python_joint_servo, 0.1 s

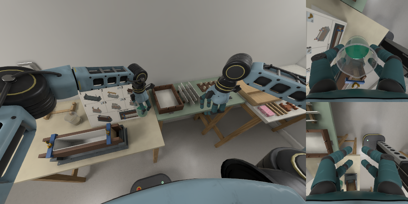R joints 74 91 -67 131 94 -95 -140, 347 -342 1176, 0 0 -100, -100 1 0, 20, tips 19 -18 131, 19 18 131, -19 18 131, -19 -18 131. L joints 102 2 -113 74 -72 72 -88, 487 -38 1106, 1 0 -100, -91 -42 -1, 55, tips 19 36 131, 19 -36 131, -19 -36 131, -19 36 131. Torso joints 878. Base. Head -13 50. Camera 129 -20 1573, 62 -15 -77, -23 -97 0
right.servo_j([1.286, 1.594, -1.175, 2.279, 1.647, -1.651, -2.445])
right.gripper.move(0.020)
right.move_thumb(0.019, -0.018, 0.131)
right.move_index(0.019, 0.018, 0.131)
right.move_middle(-0.019, 0.018, 0.131)
right.move_ring(-0.019, -0.018, 0.131)
left.servo_j([1.780, 0.041, -1.976, 1.295, -1.256, 1.253, -1.542])
left.gripper.move(0.055)
left.move_thumb(0.019, 0.036, 0.131)
left.move_index(0.019, -0.036, 0.131)
left.move_middle(-0.019, -0.036, 0.131)
left.move_ring(-0.019, 0.036, 0.131)
torso.move(0.878)
base.move(0.000, 0.000, 0.000)
head.move(-0.233, 0.876)

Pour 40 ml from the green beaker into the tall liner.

right.servo_j([1.287, 1.593, -1.174, 2.281, 1.646, -1.652, -2.443])
right.move_middle(-0.019, 0.019, 0.131)
left.servo_j([1.900, 0.154, -1.942, 1.409, -1.188, 1.327, -1.507])
left.gripper.move(0.040)
left.move_thumb(0.019, 0.025, 0.129)
left.move_index(0.019, -0.018, 0.128)
left.move_middle(-0.019, -0.019, 0.128)
left.move_ring(-0.019, 0.020, 0.128)
head.move(-0.232, 0.874)
